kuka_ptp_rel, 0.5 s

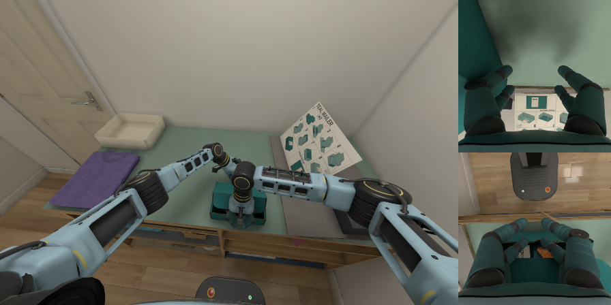R joints 65 20 -92 98 79 -86 -10, 341 -12 105, -25 1 -97, 4 100 0, 19, tips 19 -18 131, 19 17 131, -19 18 131, -19 -18 132. L joints 55 6 -67 38 89 -55 -158, 584 -11 54, 8 -58 -81, 99 13 1, 68, tips 19 43 131, 19 -41 131, -19 -43 131, -19 43 131. Torso joints 843. Base. Camera 134 7 694, 68 6 -73, 9 -100 0

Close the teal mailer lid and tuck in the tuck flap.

R: PTP_REL {A1 0.40, A2 -0.17, A3 -4.90, A4 2.13, A5 -11.80, A6 4.43, A7 5.49}
R: GRIP(19.0)
R: SET_ring({ring_x 0.0, ring_y 0.6, ring_z -1.0})
L: PTP_REL {A1 -0.03, A2 -0.21, A3 0.05, A4 -0.42, A5 0.07, A6 0.06, A7 -0.29}
L: GRIP(72.1)
L: SET_index({index_x 0.0, index_y -1.0, index_z -0.3})
SET_torso({t1 1.0})
